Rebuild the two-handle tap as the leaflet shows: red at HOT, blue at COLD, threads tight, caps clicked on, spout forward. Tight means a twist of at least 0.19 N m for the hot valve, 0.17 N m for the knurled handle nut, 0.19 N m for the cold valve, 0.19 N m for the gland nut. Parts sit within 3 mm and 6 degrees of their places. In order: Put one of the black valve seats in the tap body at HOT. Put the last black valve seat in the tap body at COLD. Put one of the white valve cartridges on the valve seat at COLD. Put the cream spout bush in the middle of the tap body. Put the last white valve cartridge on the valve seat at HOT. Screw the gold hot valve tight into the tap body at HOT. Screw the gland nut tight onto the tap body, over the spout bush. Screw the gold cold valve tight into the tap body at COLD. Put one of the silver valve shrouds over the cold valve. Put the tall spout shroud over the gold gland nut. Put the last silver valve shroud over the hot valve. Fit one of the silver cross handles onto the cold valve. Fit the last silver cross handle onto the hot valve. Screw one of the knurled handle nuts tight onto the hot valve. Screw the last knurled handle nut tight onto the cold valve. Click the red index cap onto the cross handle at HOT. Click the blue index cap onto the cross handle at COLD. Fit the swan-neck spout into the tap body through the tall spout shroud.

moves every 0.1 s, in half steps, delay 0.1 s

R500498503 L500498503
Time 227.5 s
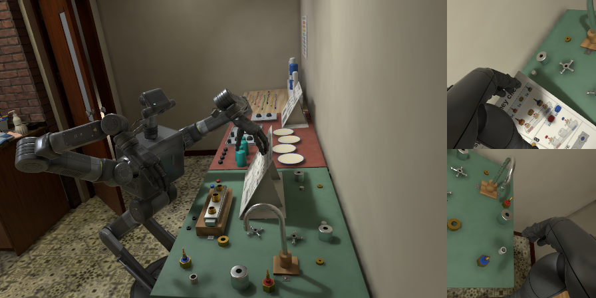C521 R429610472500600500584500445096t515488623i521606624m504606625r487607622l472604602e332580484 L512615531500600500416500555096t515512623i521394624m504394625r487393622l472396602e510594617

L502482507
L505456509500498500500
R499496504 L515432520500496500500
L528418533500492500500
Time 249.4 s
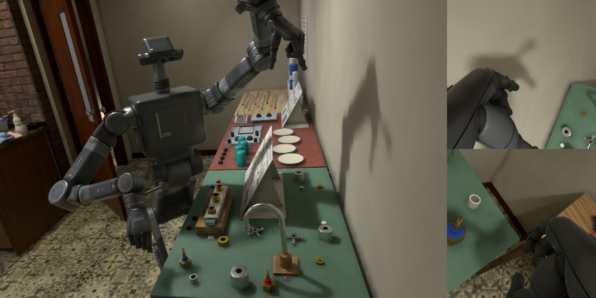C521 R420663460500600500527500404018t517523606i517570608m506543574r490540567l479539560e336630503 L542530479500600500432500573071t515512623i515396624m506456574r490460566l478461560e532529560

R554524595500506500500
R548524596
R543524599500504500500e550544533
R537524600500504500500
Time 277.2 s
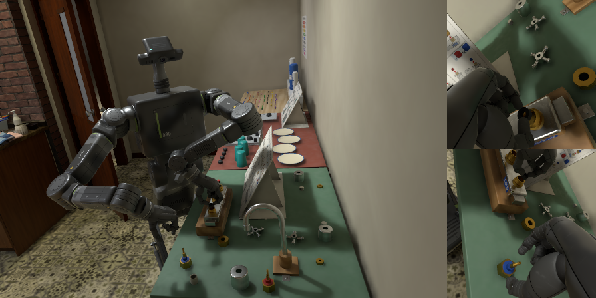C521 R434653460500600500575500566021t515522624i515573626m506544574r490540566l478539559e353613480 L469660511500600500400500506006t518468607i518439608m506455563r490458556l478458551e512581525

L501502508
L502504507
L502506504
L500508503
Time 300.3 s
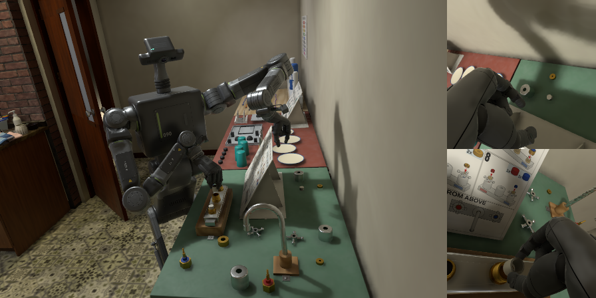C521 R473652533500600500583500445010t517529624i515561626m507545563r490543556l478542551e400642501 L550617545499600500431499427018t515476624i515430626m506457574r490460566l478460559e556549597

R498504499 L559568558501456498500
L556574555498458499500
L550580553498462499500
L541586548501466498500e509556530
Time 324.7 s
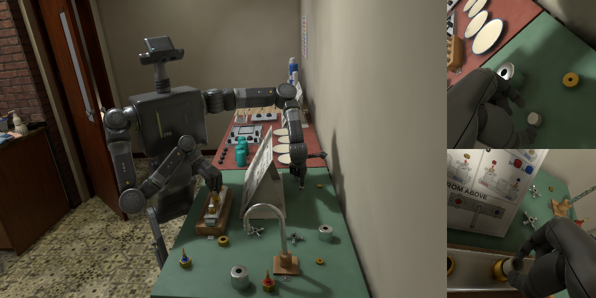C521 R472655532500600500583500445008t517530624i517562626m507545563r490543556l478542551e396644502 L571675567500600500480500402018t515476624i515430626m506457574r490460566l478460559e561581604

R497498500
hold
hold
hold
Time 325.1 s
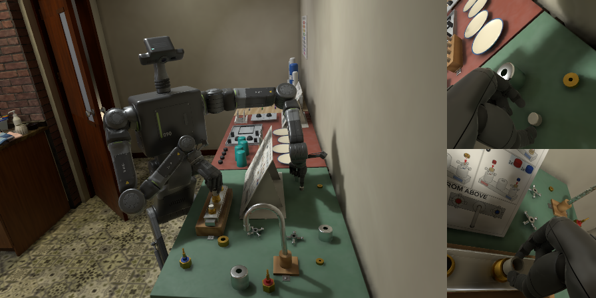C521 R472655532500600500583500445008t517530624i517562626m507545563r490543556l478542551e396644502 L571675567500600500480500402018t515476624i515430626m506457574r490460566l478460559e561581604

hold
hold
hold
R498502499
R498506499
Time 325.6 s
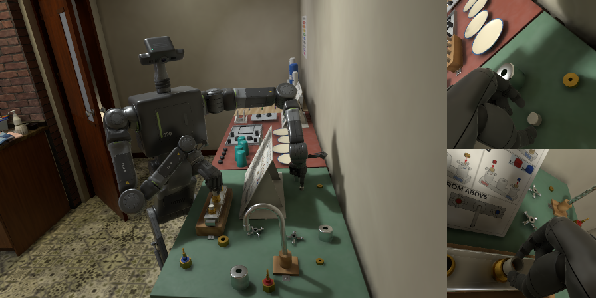C521 R472655532500600500583500445008t517530624i517562626m507545563r490543556l478542551e396644502 L571675567500600500480500402018t515476624i515430626m506457574r490460566l478460559e561581604

R498508499
R497498497
R497496497
Rt503528489i504471486
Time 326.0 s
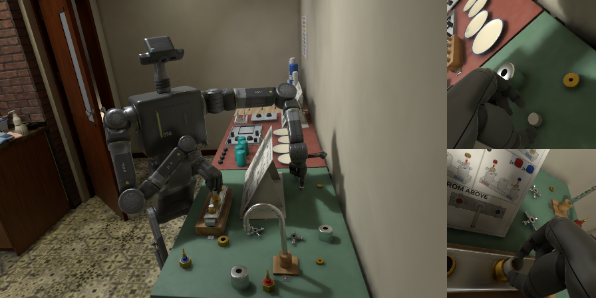C521 R472656532500600500583500445008t517530624i517562626m507545563r490543556l478542551e396644502 L571675568500600500480500402018t515476624i515430626m506457574r490460566l478460559e561581604

hold
hold
hold
hold
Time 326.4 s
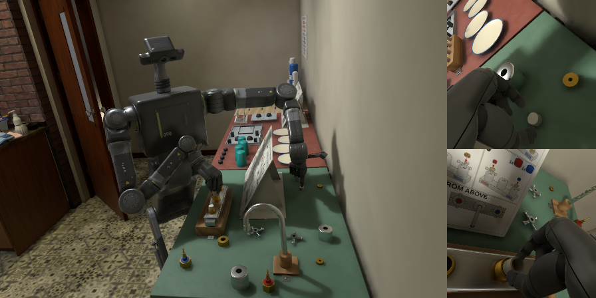C521 R472656532500600500583500445008t518530624i516561626m507545563r490543556l478542551e396644502 L571675567500600500480500402018t515476624i515430626m506457574r490460566l478460559e561581604

R496500499
hold
R497500497t500528489i505471487
R500500497
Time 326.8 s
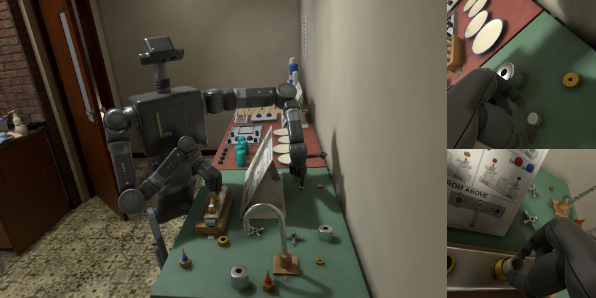C521 R472656532500600500583500445008t519530624i516561626m507545563r490543556l478542551e395644502 L571675567500600500480500402018t515476624i515430626m506457574r490460566l478460559e561581604

R501502498
hold
R500502500
R499502502
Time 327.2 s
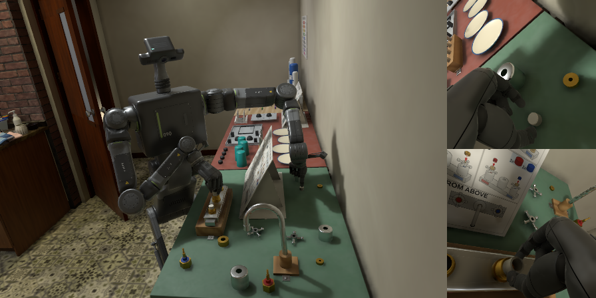C521 R473656532500600500583500445008t517530624i517561626m507545563r490543556l478542551e395644502 L571675567500600500480500402018t515476624i515430626m506457574r490460566l478460559e561581604

hold
R497500500
R496500499
R496502499
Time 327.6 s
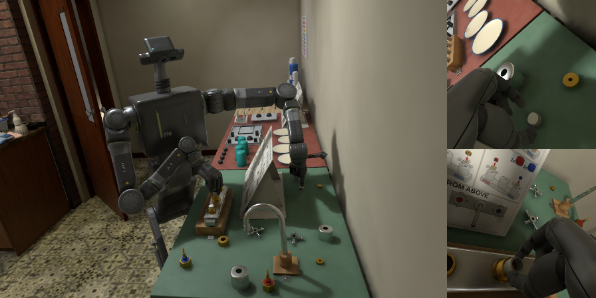C521 R472657532500600500583500445008t517530624i517562626m507545563r490543556l478542551e395644503 L571675567500600500480500402018t515476624i515430626m506457574r490460566l478460559e561581604

R496502499
R497502497
hold
R498500499
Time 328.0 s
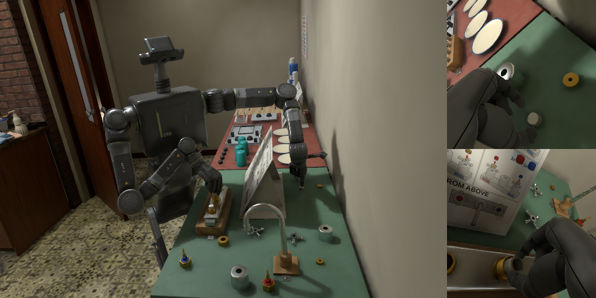C521 R472657532500600500583500445008t517530624i517562626m507545563r490543556l478542551e395644503 L571675567500600500480500402018t515476624i515430626m506457574r490460566l478460559e561581604

hold
hold
R498500499
R498502499
R498504499
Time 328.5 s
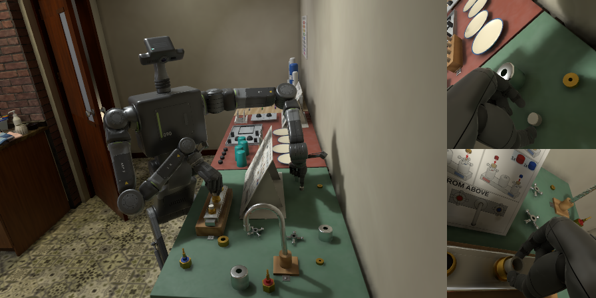C521 R472658532500600500583500445008t517530624i517562626m507545563r490543556l478542551e394644503 L571675567500600500480500402018t515476624i515430626m506457574r490460566l478460559e561581604

R498506499
R498508499
R498498499
hold
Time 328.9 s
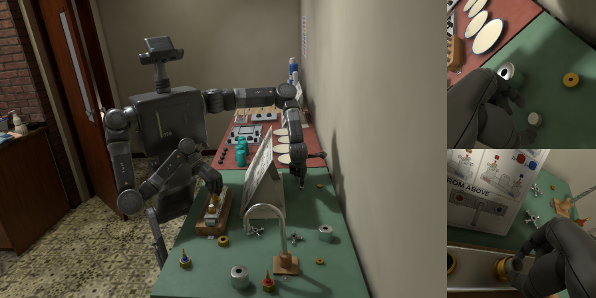C521 R472658532501600500583499445008t517530624i517561626m507545563r490543556l478542551e394644503 L571675567500600500480500402018t515476624i515430626m506457574r490460566l478460559e561581604

hold
hold
hold
hold
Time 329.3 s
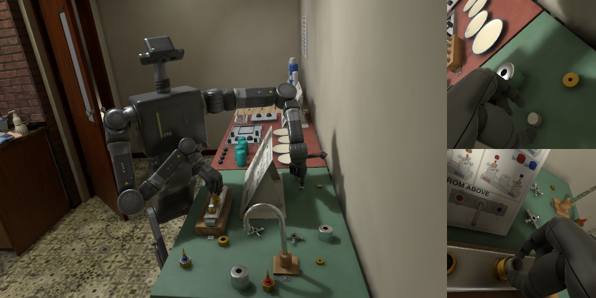C521 R472658532500600500583500445008t517530624i517561626m507545563r490543556l478542551e394644503 L571675567500600500480500402018t515476624i515430626m506457574r490460566l478460559e561581604

R498494499
R498488499
R497486500
R497486500
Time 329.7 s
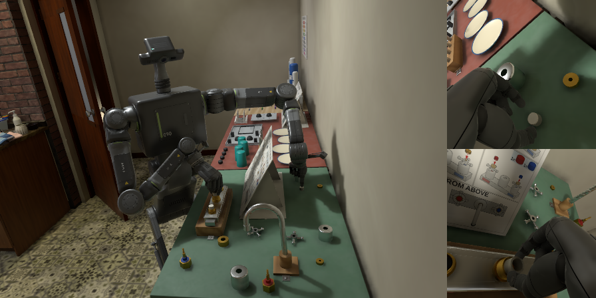C521 R472657532500600500583500445008t517530624i517561626m507545563r490543556l478542551e395644503 L571675567500600500480500402018t515476624i515430626m506457574r490460566l478460559e561581604

R498484499
R498486499
R497490500
hold
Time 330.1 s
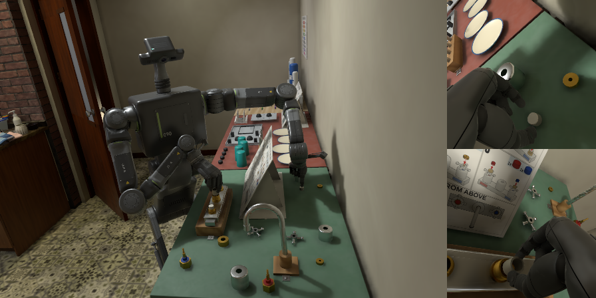C521 R472654532500600500583500445008t517530624i517562626m507545563r490543556l478542551e396644503 L571675567500600500480500402018t515476624i515430626m506457574r490460566l478460559e561581604

hold
hold
R498502499
R498504499
R498504499
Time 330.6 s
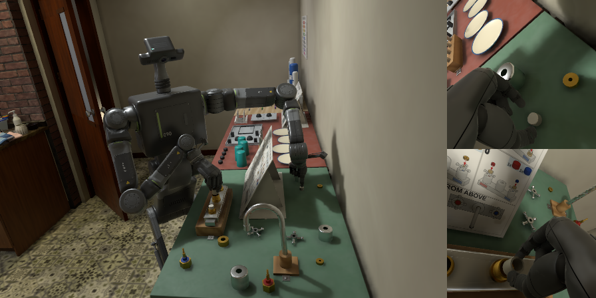C521 R472654532500600500583500445008t517530624i517562626m507545563r490543556l478542551e396644503 L571675567500600500480500402018t515476624i515430626m506457574r490460566l478460559e561581604

hold
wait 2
R497500500
R498502499
R500504500
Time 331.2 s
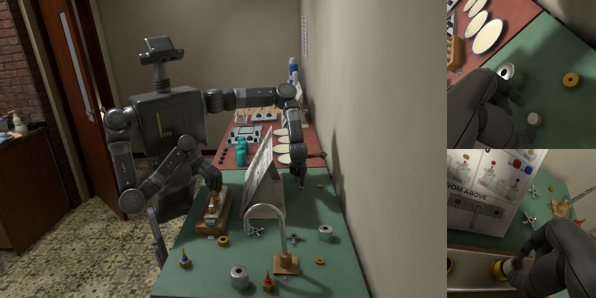C521 R472655532500600500583500445008t517530624i517562626m507545563r490543556l478542551e396644503 L571675567500600500480500402018t515476624i515430626m506457574r490460566l478460559e561581604

R500506500
R497506500
R498498499
hold
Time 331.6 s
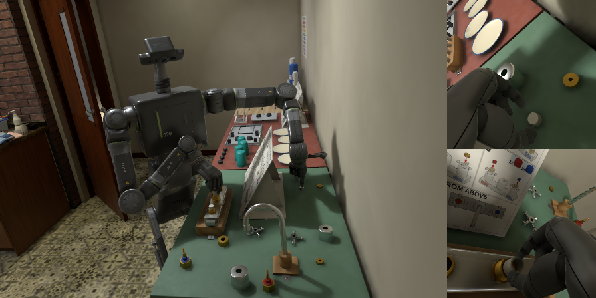C521 R472656532500600500583500445008t517530624i517562626m507545563r490543556l478542551e396644503 L571675567500600500480500402018t515476624i515430626m506457574r490460566l478460559e561581604

hold
hold
hold
hold
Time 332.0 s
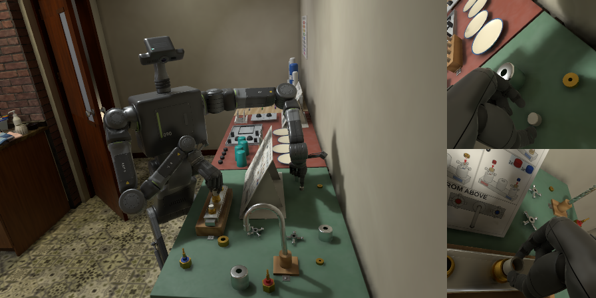C521 R473655532500600500583500445008t517530624i517562626m507545563r490543556l478542551e396644503 L571675567500600500480500402018t515476624i515430626m506457574r490460566l478460559e561581604

R497500500
R497502500
R497506500
R497508500
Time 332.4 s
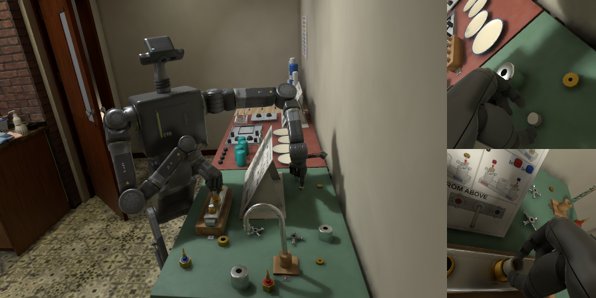C521 R473656532500600500583500445008t517530624i517561626m507545563r490543556l478542551e396644503 L571675567500600500480500402018t515476624i515430626m506457574r490460566l478460559e561581604

R498498499
hold
hold
hold
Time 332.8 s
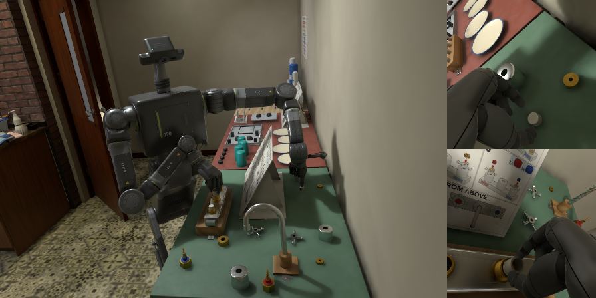C521 R473655532500600500583500445008t516530624i517561626m507545563r490543556l478542551e396644503 L571675567500600500480500402018t515476624i515430626m506457574r490460566l478460559e561581604

hold
hold
R497492500
R497488500
R498490499
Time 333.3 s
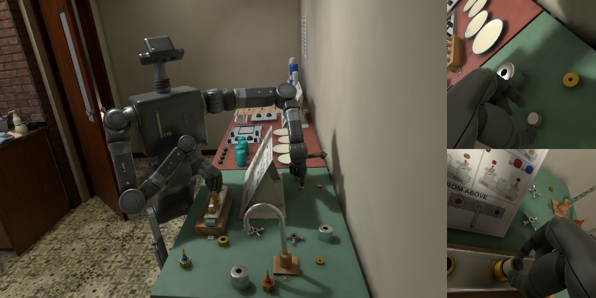C521 R472655532500600500583500445008t516530624i517562626m507545563r490543556l478542551e396644503 L571675567500600500480500402018t515476624i515430626m506457574r490460566l478460559e561581604

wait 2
R497498500
hold
R497500500
R498504499
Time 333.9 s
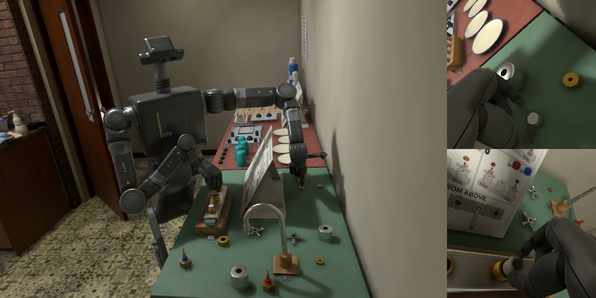C521 R472654532500600500583500445008t516530624i517562626m507545563r490543556l478542551e397644503 L571675567500600500480500402018t515476624i515430626m506457574r490460566l478460559e561581604

hold
hold
hold
R497500500
R497502500
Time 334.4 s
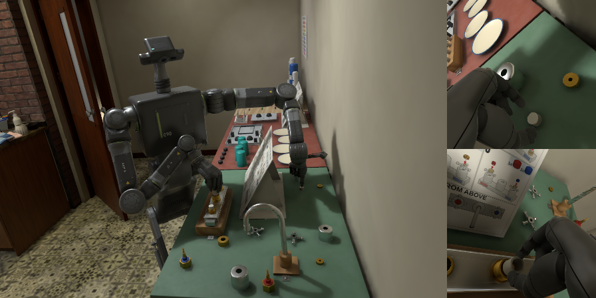C521 R472655532500600500583500445008t516530624i517562626m507545563r490543556l478542551e396644503 L571675567500600500480500402018t515476624i515430626m506457574r490460566l478460559e561581604

R498504499
R498506499
R498506499
R498498499
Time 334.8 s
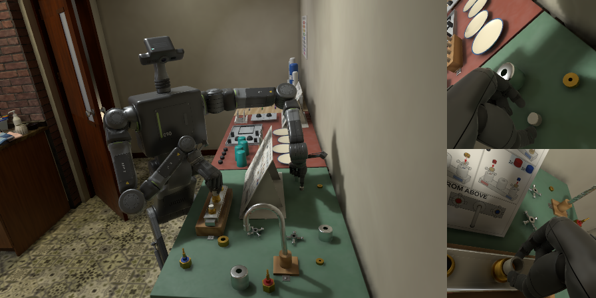C521 R472656532500600500583500445008t516530624i517561626m507545563r490543556l478542551e396644503 L571675567500600500480500402018t515476624i515430626m506457574r490460566l478460559e561581604

R498498499
hold
hold
Rt503528489i504470486
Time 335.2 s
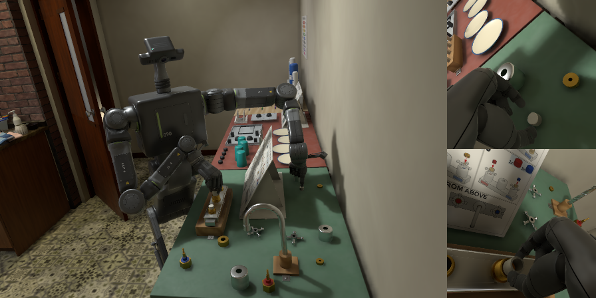C521 R473656532500600500583500445008t516530624i517561626m507545563r490543556l478542551e396644503 L571675567500600500480500402018t515476624i515430626m506457574r490460566l478460559e561581604

hold
hold
R497502500
R497506500
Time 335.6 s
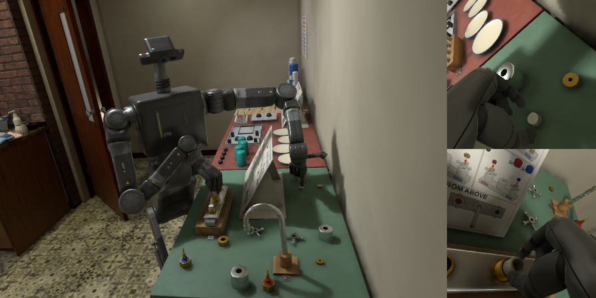C521 R473656532500600500583500445008t517530624i516561626m507545563r490543556l478542551e396644503 L571675567500600500480500402018t515476624i515430626m506457574r490460566l478460559e561581604

R496510499
R498498499
hold
hold
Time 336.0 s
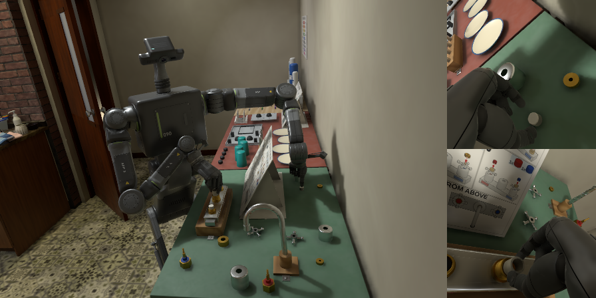C521 R473656532500600500583500445008t517530624i516561626m507545563r490543556l478542551e396645503 L571675567500600500480500402018t515476624i515430626m506457574r490460566l478460559e561581604

hold
hold
hold
R497500497
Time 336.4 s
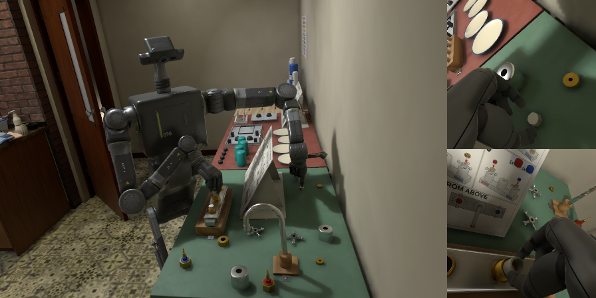C521 R473656532500600500583500445008t517530624i516561626m507545563r490543556l478542551e396645503 L571675567500600500480500402018t515476624i515430626m506457574r490460566l478460559e561581604

hold
R495500496
hold
R498500496
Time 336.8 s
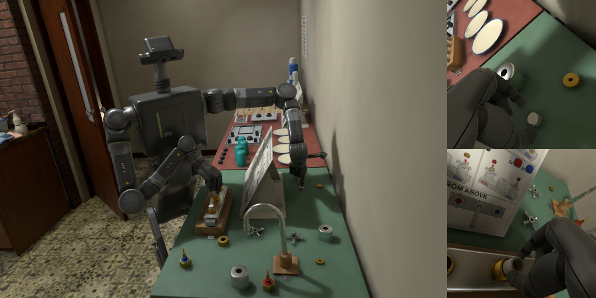C521 R472656532500600500583500445008t517530624i516561626m507545563r490543556l478542551e395644503 L571675567500600500480500402018t515476624i515430626m506457574r490460566l478460559e561581604

R500500500
Rt501528490
R500502503
hold
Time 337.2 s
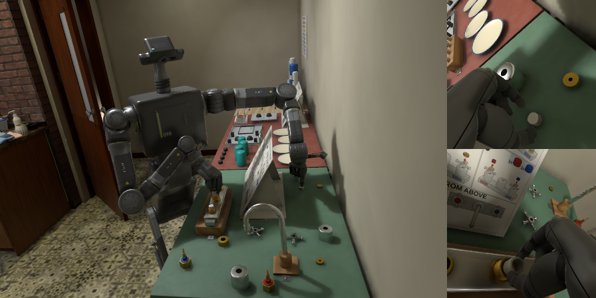C521 R472656532500600500583500445009t517529624i516561626m507545563r490543556l478542551e395644503 L571675567500600500480500402018t515476624i515430626m506457574r490460566l478460559e561581604

R497500503
R496500502
hold
R496500499
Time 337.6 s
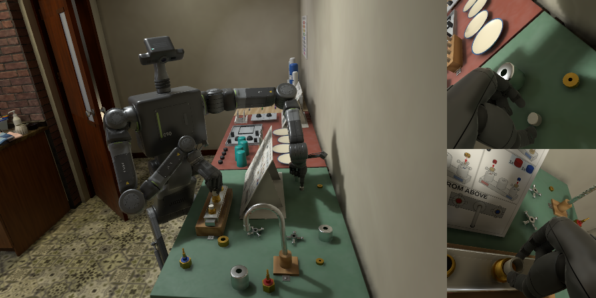C521 R472656532500600500583500445009t517529625i516561626m507545563r490543556l478542551e396645503 L571675567500600500480500402018t515476624i515430626m506457574r490460566l478460559e561581604

R495500496
hold
R498500499
hold
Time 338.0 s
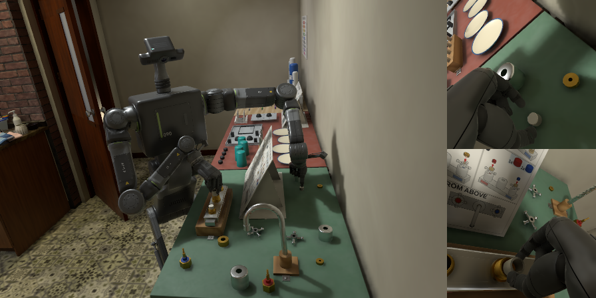C521 R472656532500600500583500445009t517529625i516561626m507545563r490543556l478542551e395645503 L571675567500600500480500402018t515476624i515430626m506457574r490460566l478460559e561581604

hold
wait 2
R498502499
R498500499
R497498500
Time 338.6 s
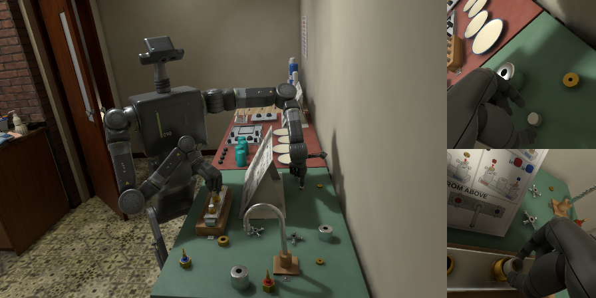C521 R472656532500600500583500445009t517529625i516561626m507545563r490543556l478542551e395645503 L571675567500600500480500402018t515476624i515430626m506457574r490460566l478460559e561581604

hold
R500496500t501529489i505471487
R501496498
R501498498
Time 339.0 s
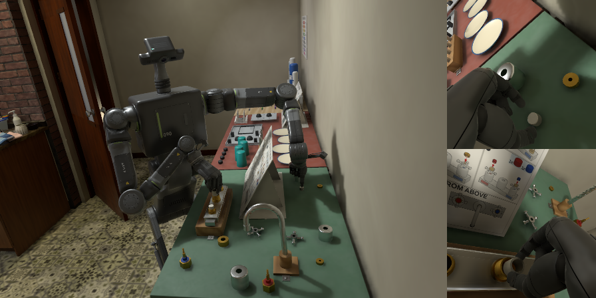C521 R472655532500600500583500445009t516529625i516561626m507545563r490543556l478542551e396645503 L571675567500600500480500402018t515476624i515430626m506457574r490460566l478460559e561581604

hold
R497502500
R497502500
R498504499
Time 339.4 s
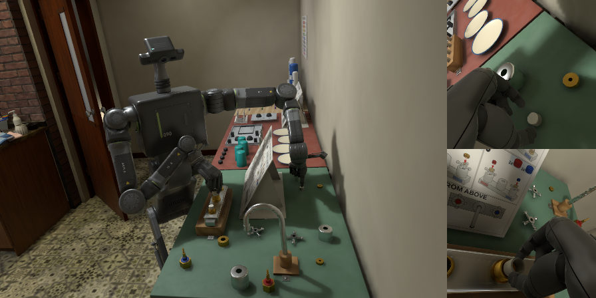C521 R473656532500600500583500445009t515529624i516561626m507545563r490543556l478542551e396645503 L571675567500600500480500402018t515476624i515430626m506457574r490460566l478460559e561581604

hold
R496502499
R495498496
R498498496
R500502497
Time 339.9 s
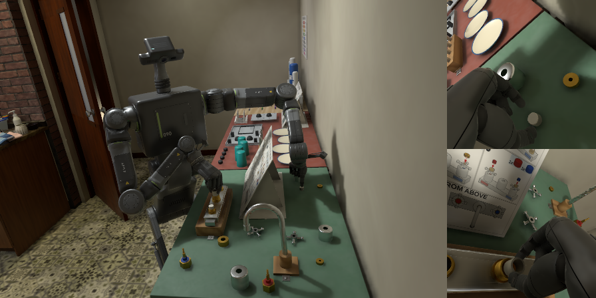C521 R472655531500600500583500445009t514529624i516561626m507545563r490543556l478542551e395645503 L571675567500600500480500402018t515476624i515430626m506457574r490460566l478460559e561581604

hold
R497504500t505529489
hold
R496502499
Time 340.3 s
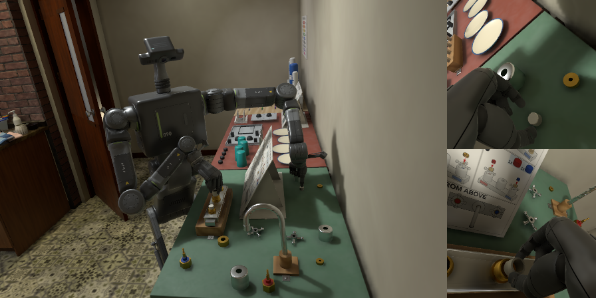C521 R473656531500600500583500445009t515529624i516561626m507545563r490543556l478542551e395645503 L571675567500600500480500402018t515476624i515430626m506457574r490460566l478460559e561581604

R494498501
hold
R497502500
hold
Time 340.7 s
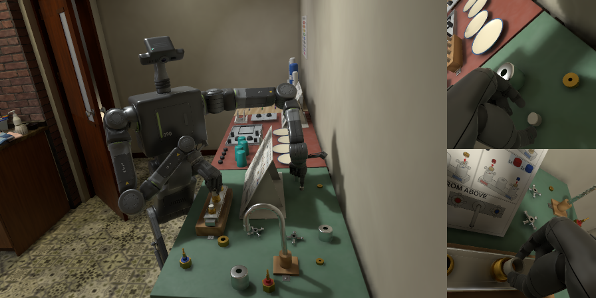C521 R472656532500600500583500445009t516529624i516561626m507545563r490543556l478542551e395645503 L571675567500600500480500402018t515476624i515430626m506457574r490460566l478460559e561581604

R498504499
hold
R494502501
R497500500
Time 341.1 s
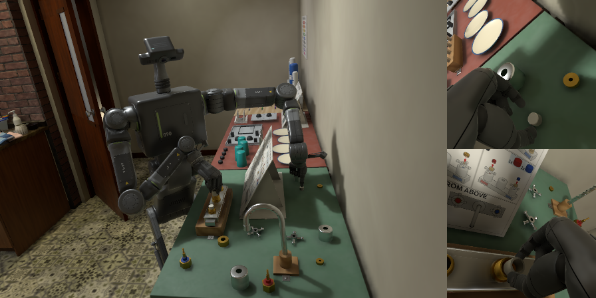C521 R472656532500600500583500445009t516529624i516561626m507545563r490543556l478542551e395645503 L571675567500600500480500402018t515476624i515430626m506457574r490460566l478460559e561581604

hold
hold
hold
R498502499
hold
